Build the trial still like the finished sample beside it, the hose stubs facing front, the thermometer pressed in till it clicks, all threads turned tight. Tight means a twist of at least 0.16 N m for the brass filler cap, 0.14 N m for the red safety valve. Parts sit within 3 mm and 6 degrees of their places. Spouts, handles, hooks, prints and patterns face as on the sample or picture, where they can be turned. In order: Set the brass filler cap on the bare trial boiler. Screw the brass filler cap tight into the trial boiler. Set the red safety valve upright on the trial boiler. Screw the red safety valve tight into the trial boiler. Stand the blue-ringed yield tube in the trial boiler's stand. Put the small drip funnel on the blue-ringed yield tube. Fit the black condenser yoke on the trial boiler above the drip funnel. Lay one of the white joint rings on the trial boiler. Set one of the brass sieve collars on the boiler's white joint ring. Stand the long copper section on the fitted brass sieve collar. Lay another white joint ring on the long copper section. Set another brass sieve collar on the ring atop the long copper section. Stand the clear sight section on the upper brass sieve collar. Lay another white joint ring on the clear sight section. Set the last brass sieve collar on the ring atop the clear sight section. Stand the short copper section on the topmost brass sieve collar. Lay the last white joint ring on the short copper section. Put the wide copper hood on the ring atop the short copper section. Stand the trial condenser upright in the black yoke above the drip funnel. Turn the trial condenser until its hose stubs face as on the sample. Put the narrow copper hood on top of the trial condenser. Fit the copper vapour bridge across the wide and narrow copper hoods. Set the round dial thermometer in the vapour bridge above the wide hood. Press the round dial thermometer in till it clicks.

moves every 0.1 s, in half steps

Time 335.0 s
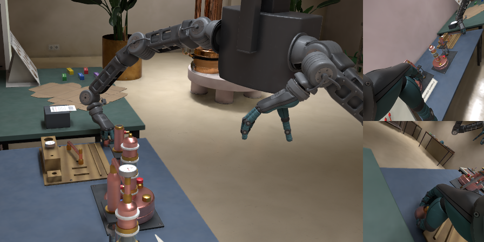C520 R424711738499600500576501435030t515525624i524569625m507569625r490540562e461599739 L563614538500600499599500484096t515512623i521394624m504394625r487393622e657615554

Rr500500497
R500494500e504498508
R500484500r500501497e505490516
R500472502e503476520
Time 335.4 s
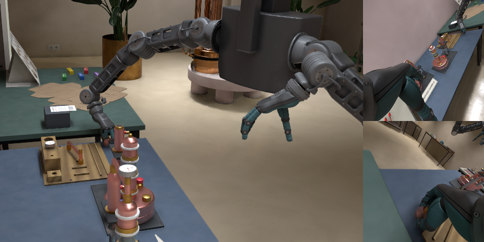C520 R424709738499600500576501435030t515524624i524569625m507568625r490541558e462598741 L563614538500600499599500484096t515512623i521394624m504394625r487393622e657615554

R498466502e503468520
R498468500t502517496r500501498
R500478500
hold
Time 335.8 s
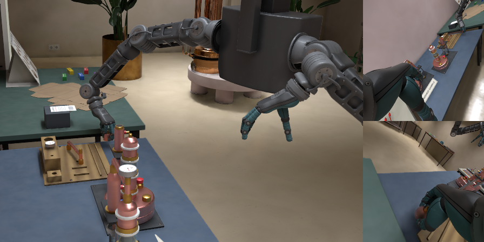C520 R424704738499600500576501435030t515524624i524569625m507568625r490542556e463592744 L563614538500600499599500484096t515512623i521394624m504394625r487393622e657615554

R500496500
hold
hold
R502492490500498500500
R505484476
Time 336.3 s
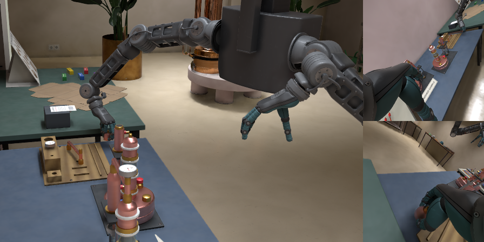C520 R424703737499600500576501435030t516524624i524569625m507568625r490542556e463591745 L563614538500600499599500484096t515512623i521394624m504394625r487393622e657615554

R510468454500496500500
R518454435500494498500
R521442419500494498500
R523438413500494498500
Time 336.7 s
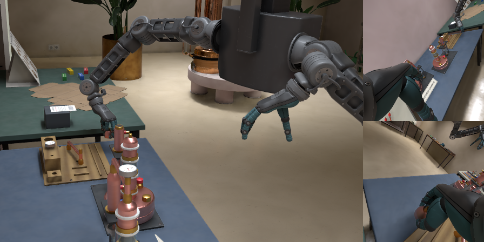C520 R426696727500600500578501437030t516524624i524569625m507568625r490542556e464582748 L563614538500600499599500484096t515512623i521394624m504394625r487393622e657615554

R523434409500492498500
R523434409500492498500
R523434407498492500500
R525434409498492500500
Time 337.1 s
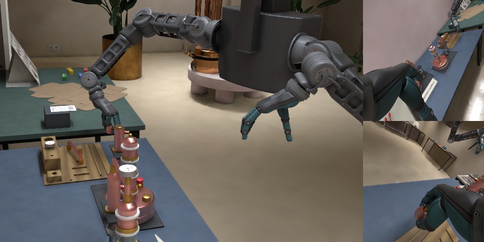C520 R432681706500600501582501442030t516524624i524569625m507568625r490542556e466574751 L563614538500600499599500484096t515512623i521394624m504394625r487393622e657615554

R525434409500490498500
R525434409500490498500
R525436409500490498500
R525436409500490498500
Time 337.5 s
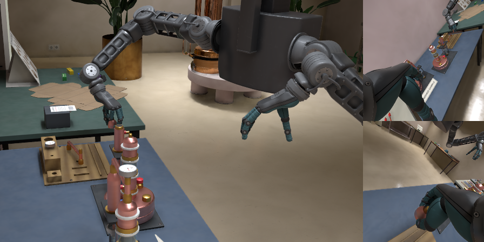C520 R437668687500600501585500448030t516524624i524569625m507568625r490542556e465573751 L563614538500600499599500484096t515512623i521394624m504394625r487393622e657615554

R525434409500490498500
R523434409498490498500
R523436409498490498500
R525438409500490498500
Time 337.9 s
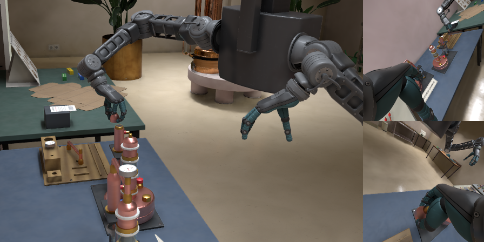C520 R442654669501600500589499454030t516524624i524569625m507568625r490542556e462577747 L563614538500600499599500484096t515512623i521394624m504394625r487393622e657615554

R525438405500492500500
R522442403500492500500
R522448399500492498500
R522456397500492498500e463542419
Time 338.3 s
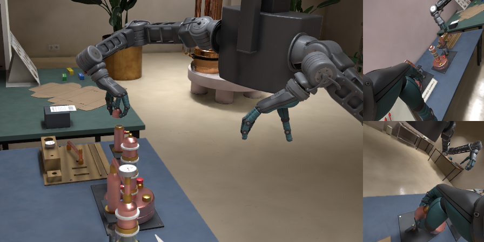C520 R447643649502600501592499460030t516524624i524569625m507568625r490542556e456586736 L563614538500600499599500484096t515512623i521394624m504394625r487393622e657615554

R520470401500492498500
R517482411500492500500
R514494433
R508500458
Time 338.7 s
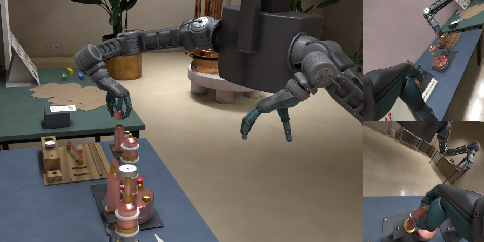C520 R450638631502600501593498464030t516524624i524569625m507568625r490542556e450593720 L563614538500600499599500484096t515512623i521394624m504394625r487393622e657615554

R503502482498500500500
hold
R500500500
hold
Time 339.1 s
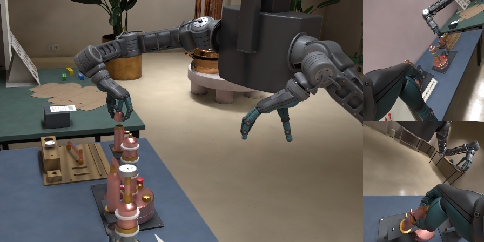C520 R451638628502600501593498464030t516524624i524569625m507568625r490542556e450594718 L563614538500600499599500484096t515512623i521394624m504394625r487393622e657615554

hold
R500508500
R500518500
R500524500
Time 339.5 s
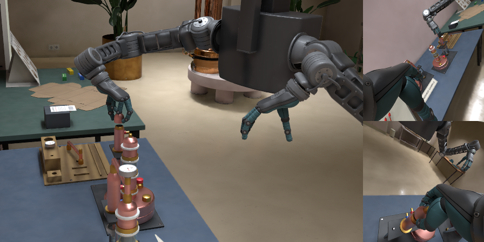C520 R451641628502600500593498464030t516524624i524569625m507568625r490542556e450595718 L563614538500600499599500484096t515512623i521394624m504394625r487393622e657615554

R500524500
R500520500
R500518500
R500516500
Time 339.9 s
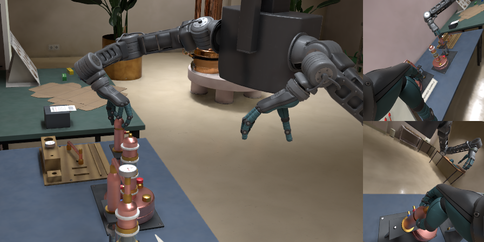C520 R451645628502600501593498464030t516524624i524569625m507568625r490542556e450596718 L563614538500600499599500484096t515512623i521394624m504394625r487393622e657615554

R500514500
R500508500
hold
hold
R502502500502500500500t500508498i499495499m500496499r500501500
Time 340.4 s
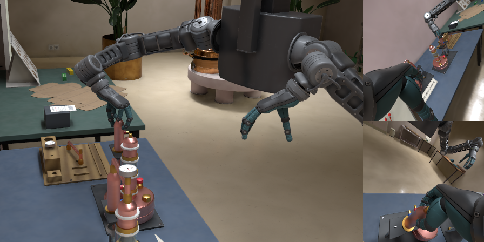C520 R451646628502600500593498464030t516524624i524569625m507568625r490542556e451597718 L563614538500600499599500484096t515512623i521394624m504394625r487393622e657615554

Rt500499500i500499500m500499500r500501500
Rt500498500i500502500m500502500r500499500
Rt500497500i500505500m500505500r500499500
Rt500494500i500508500m500508500r500499502
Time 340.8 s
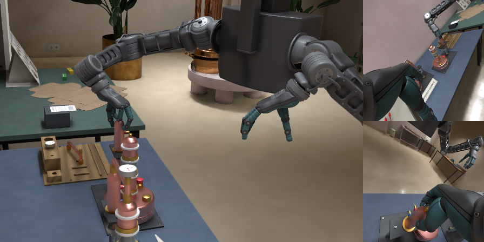C520 R451647628502600501593498464035t515521624i524571625m507571625r490542556e450597718 L563614538500600499599500484096t515512623i521394624m504394625r487393622e657615554

Ri500506500m500507500r500499505
Rt500497500i500503500m500504500r500500507
Rr500499506
R500492500r500499505
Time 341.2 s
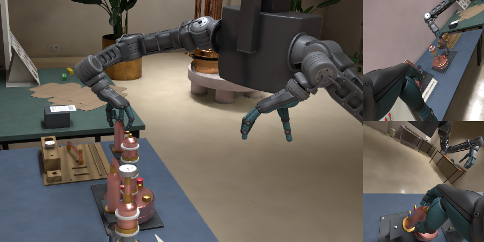C520 R451647628502600501593498464046t515517624i524577625m507577625r490541563e450597718 L563614538500600499599500484096t515512623i521394624m504394625r487393622e657615554

R498480500
R498462500
R498442500498500500500
R494434502500506500500t500505500i500495500m500495500
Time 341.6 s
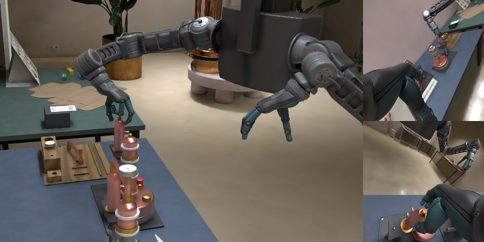C520 R451640628502600501593498464046t515517624i524577625m507577625r490540566e450595718 L563614538500600499599500484096t515512623i521394624m504394625r487393622e657615554

R486438509504516500500e497470514
R477454517506526500500i500495500m500495500
R469474525506534500500t500504500i500495500m500495500
R465494531508538502500i500495500m500495500
